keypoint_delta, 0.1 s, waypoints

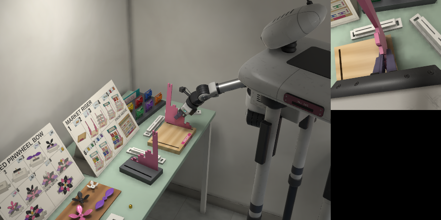R 61 1250 1891, -55 79 27, 43 -1 90, 6. Base. Camera 2113, 0 54 84, 100 0 0

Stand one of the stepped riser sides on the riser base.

R504505499501499504496500494
